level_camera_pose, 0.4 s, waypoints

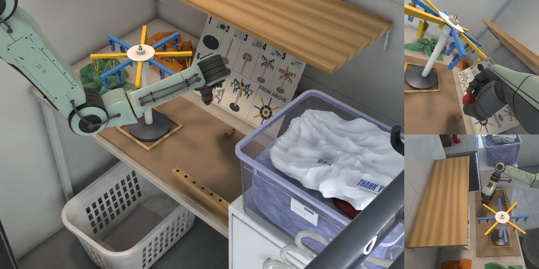R -26 1212 1491, 5 99 16, -10 -16 98, 27, tips 20 33 148, 30 79 150, 7 80 150, -13 50 68. Camera 1437, -2 68 73, 100 3 0
R493803623505599516490484598027t500500500i500500500m500500500r500500500

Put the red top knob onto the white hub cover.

R475779632506596526485475596013t502519494i499491497m500491497r500502499
